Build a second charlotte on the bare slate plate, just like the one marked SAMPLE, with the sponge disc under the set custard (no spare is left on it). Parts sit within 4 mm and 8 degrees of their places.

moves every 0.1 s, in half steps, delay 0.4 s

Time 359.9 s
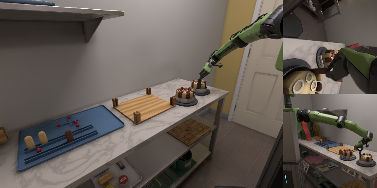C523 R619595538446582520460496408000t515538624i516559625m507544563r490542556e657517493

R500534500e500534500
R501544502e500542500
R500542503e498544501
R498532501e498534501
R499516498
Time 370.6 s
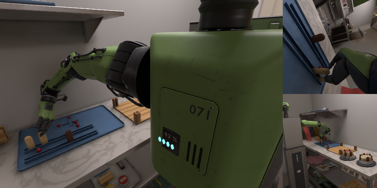C523 R377608390455582465561500420013t515527624i515566625m506544574r490540566e435533394

Rt500504500i500496500
Rt500504500i500496500
Rt500504500i500495500
Rt500504500i501495500
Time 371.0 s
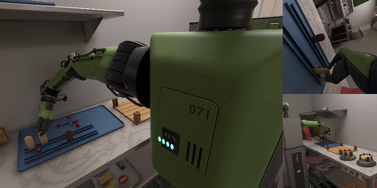C523 R377608390455582465561500420008t515531624i515564625m506544574r490540566e435533394

Rt500504500i501495500
Rt500502499i500498499
Rt501506498i501494498m500500498r500500498
Rt501508497i501492497m500500497r500500497
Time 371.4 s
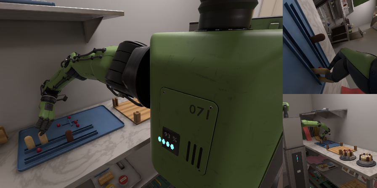C523 R377608390455582465561500420002t515535624i516559626m506544574r490540566e435533394

R502500499m500500497
Rt501509497i501491497m500500497r500500497
Rm500500497r500500497
Rm500500497
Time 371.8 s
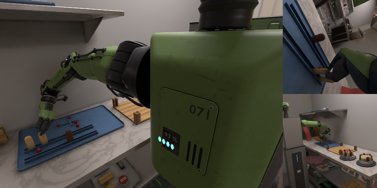C523 R377608390455582465561500420000t515536624i516557625m506544573r490540565e435533394

Rm500500497r500500497
R500492500t501509497m500500497e500492500
R500476500m500500497r500501497e500478500
R502460499e500464500
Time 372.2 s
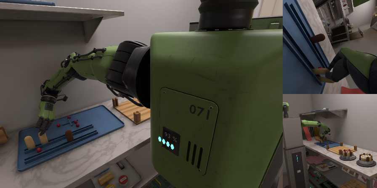C523 R377608390455582465561500421000t515536624i516557625m506544570r490540561e435533394

R502448499m500500497r500501498e500454500
R502444499e499454498
R502446499e499454498
R503452498i502491497m500501498r500501499e500456500
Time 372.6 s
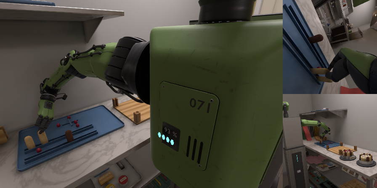C523 R377605391455582465561500420000t515536624i516557625m506544566r490541558e435531394

R503454498e500456500
R503454498e500456500
R502458499e501456502
R502468499e502460503
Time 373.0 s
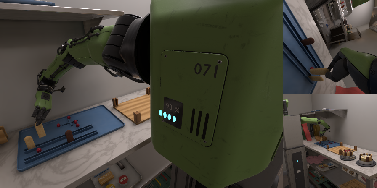C523 R377593391455582465561499421000t515537624i516557625m506544564r490541557e435521393

R502484499
hold
hold
hold
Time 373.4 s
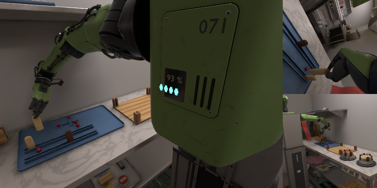C523 R377584390455582465561500421000t515537624i517557625m506545563r490542556e435511394

hold
hold
B500500492
B500500476
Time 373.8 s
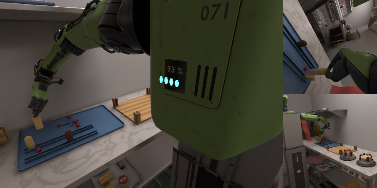C523 R377583390455582465561500420000t515537624i517557625m506545563r490542556e435508394

R502500503 B500500458
B500500444
R504498505 B500500437
R502498503 B500500437
B500500445
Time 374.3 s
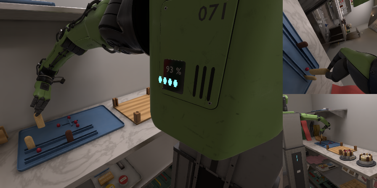C523 R379583394454582467558500419000t515537624i517557625m506545563r490542556e438508396

B500500459
R499500496 B500500477
R496500495 B498500493
R495500494 B493500501
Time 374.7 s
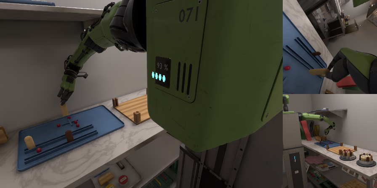C523 R397583421448582475543500410000t515537624i517557625m506545563r490542556e454508412

R498498497t502509498r500501500 B486500502
B479500501
B471500500
B464500500
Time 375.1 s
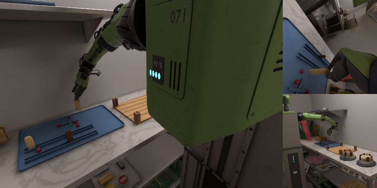C523 R406583432446582479536500407000t515537624i517557625m506545563r490542556e463508418

B458500500
B452500500
B447500500
B442500501
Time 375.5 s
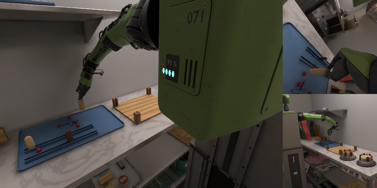C523 R413583435447582479536500407000t516537624i517557625m506545563r490543556e470508422

B438500501
B433500501
B431500501
B429500501
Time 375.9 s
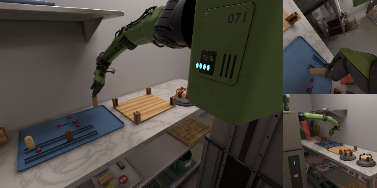C523 R431583444447582479536500407000t516537624i517557625m506545563r490543556e488508431

B427500501
B427500501
B427500501
B427500500
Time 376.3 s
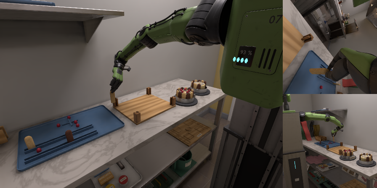C523 R455583456447582479536500407000t516537624i517557625m506545563r490543556e512508443

B430500500
B432500501
B436500501
B439500501
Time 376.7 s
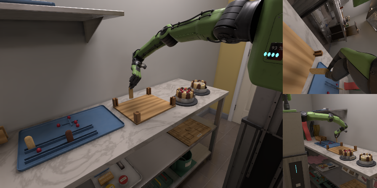C523 R483583470447582479537500407000t516537624i517557625m506545563r490543556e540508458

B443500501
B449500501
B455500500
B461500500
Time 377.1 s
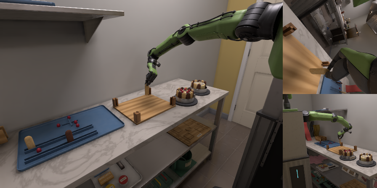C523 R509583484447582479537500407000t516537624i517557625m506545563r490543556e566508471

B467500500
B474500500
B482500500
B490500500
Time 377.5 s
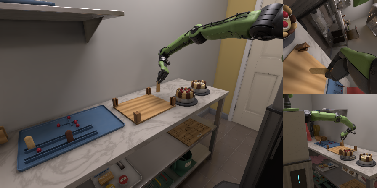C523 R529583494447582479537500407000t516537624i517557625m506545563r490543556e585508481

B496500499
B500500493
B501500482
B500500468
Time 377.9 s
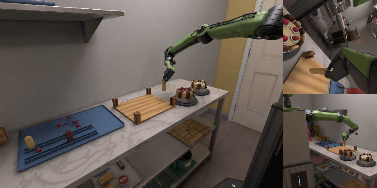C523 R539583499447582479537500407000t516537624i517557625m506545563r490543556e595508486

R505500503 B500500457
B500500447
R504500502 B500500439
B500500432
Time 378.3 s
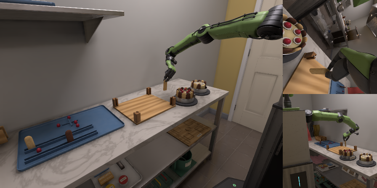C523 R542583502447582480535500406000t516537624i517557625m506545563r490543556e598508488

B500500427
R503498500 B500500423
B500500421
B500500421
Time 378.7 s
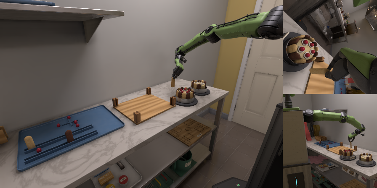C523 R562583520444582488520500402000t516537624i517557625m506545563r490543556e616508498

B500500423
B500500427
B500500433
B500500440
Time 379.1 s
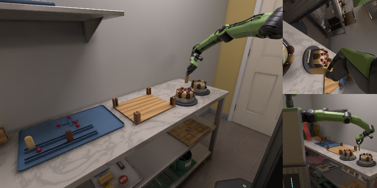C523 R596583541443582501498500400000t516537624i517557625m506545563r490543556e643508507

R497500500 B500500450
R496500498 B500500459
B500500471
R497498500 B500500482
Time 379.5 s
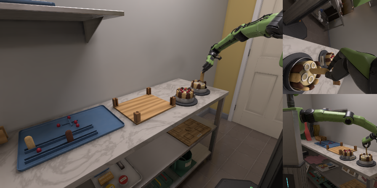C523 R633583553444582513476500403000t516537624i517557625m506545563r490543556e671508510

R494498499
hold
hold
hold
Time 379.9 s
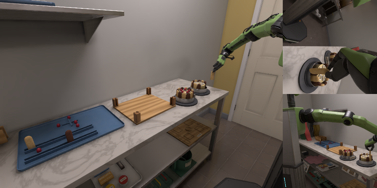C523 R654583556446582520464500407000t516537624i517557625m506545563r490543556e687508509

hold
R486496488498492501500
R466494476496482501500
R444490463496472501500
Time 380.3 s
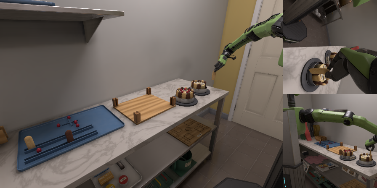C523 R656583556447582521463500407000t516537624i517557625m506545563r490543556e688508508

R428486452496464501500
R419482444494458502500
R417480441494458502500
R428484448497462502500
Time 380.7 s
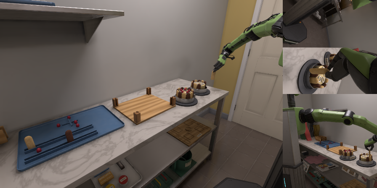C523 R652583554445582516469498405000t516537624i517557625m506545563r490543556e687507509

R439486456498470501500
R459490468498480501500
R477492480498488501500
R491496492
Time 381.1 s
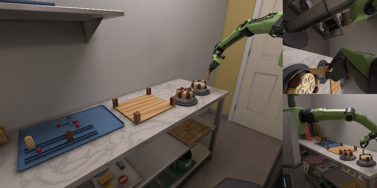C523 R636579542442581497497495400000t516537624i517557625m506545563r490543556e676500512

R498498497500498500500
hold
hold
R500504500
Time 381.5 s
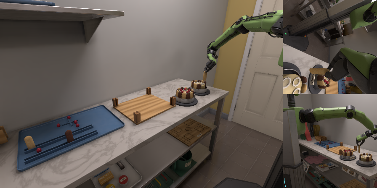C523 R626577535443581487514494401000t516537624i517557625m506545563r490543556e669496512

R500516500e500518500
R500534500t503509497e500536500
R500548503e500546500
R500552503e502546499
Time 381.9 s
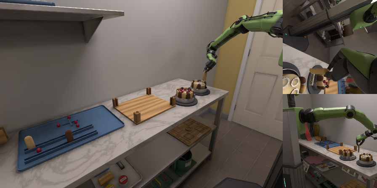C523 R626577534443581486515494401000t516537624i517557625m506545563r490543556e668496512

R500554500e502546499
R500548500e500546500
R498534501t500509497e500542500
R498516501e500524500
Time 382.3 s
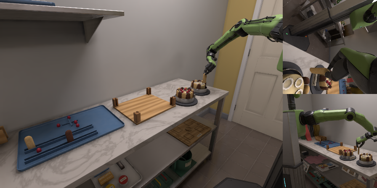C523 R626584534443581487515494401000t517537624i517557625m506545563r490543556e668502512

hold
hold
R500500497
hold
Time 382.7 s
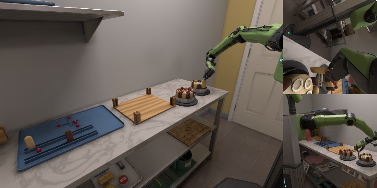C523 R626594535443581487514494401000t518537624i517557625m506545563r490543556e668512512

hold
R500502503501498502500
R501504504504496502500
R499506508508494501500
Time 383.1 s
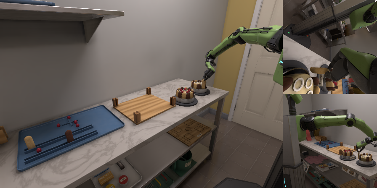C523 R626594535443581487515494401000t517537624i517557625m506545563r490543556e668513512

R499508511510492502500
R500508510510494502500
R501504507507496502500
R500502503
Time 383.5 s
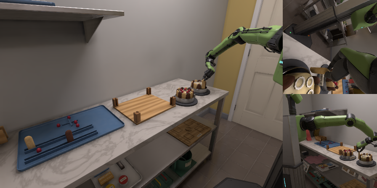C523 R626595535442581487516496401000t517537624i517557625m506545563r490543556e668513512

hold
R500500500
Rt499509497
hold
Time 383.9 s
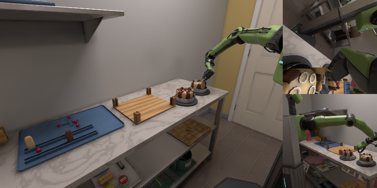C523 R626596537442580490520502402000t517537624i517557625m506545563r490543556e666513512

hold
hold
hold
hold
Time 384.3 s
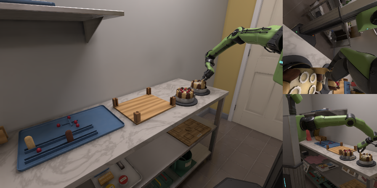C523 R626596537442581490520503402000t517537624i517557625m506545563r490543556e666513512

R500502500
R500514500e500516500
R500530500e500532500
R501542502e500542500
R500540503e500540500
R500528500e500530500
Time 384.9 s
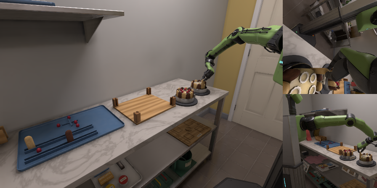C523 R626596537442581490520503402000t516537624i517557625m506545563r490543556e666513512

R499512498e500514500
hold
hold
hold
